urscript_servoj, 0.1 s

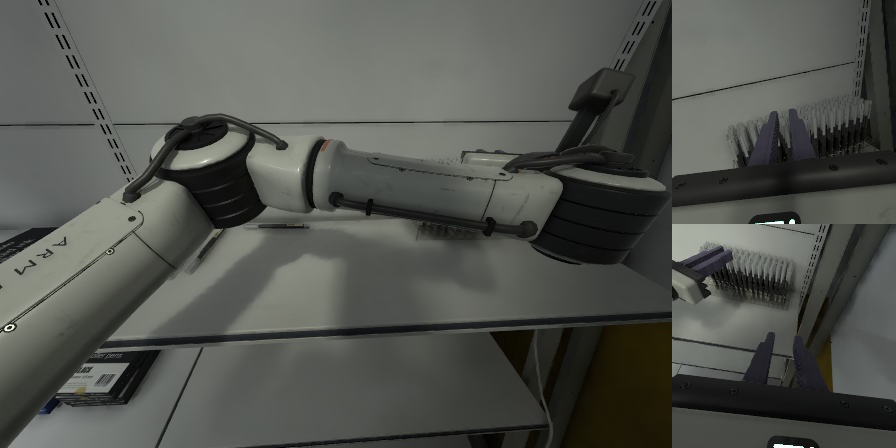R joints 111 83 -48 105 104 -101 11, 405 -405 1313, 70 23 -67, 31 -95 0, 30. L joints 109 -8 -92 86 24 -87 93, 598 -147 1265, 99 -10 -9, -9 -100 1, 17. Torso joints 373. Base. Head 13 31. Camera 158 20 1366, 84 20 -51, 23 -97 0
servoj([1.9335, 1.4505, -0.8454, 1.8291, 1.8122, -1.7683, 0.1995]) # right
rq_move(196) # right
servoj([1.9022, -0.1408, -1.6006, 1.4925, 0.4179, -1.5202, 1.6296]) # left
rq_move(222) # left
set_torso([0.373])
set_base([0.000, 0.000, 0.0000])
set_head([0.2296, 0.5402])

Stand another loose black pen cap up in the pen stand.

servoj([1.9324, 1.4526, -0.8458, 1.8323, 1.8130, -1.7662, 0.2002]) # right
servoj([1.9397, -0.1115, -1.5531, 1.5774, 0.5254, -1.5878, 1.5929]) # left
set_base([0.000, 0.000, 0.0001])
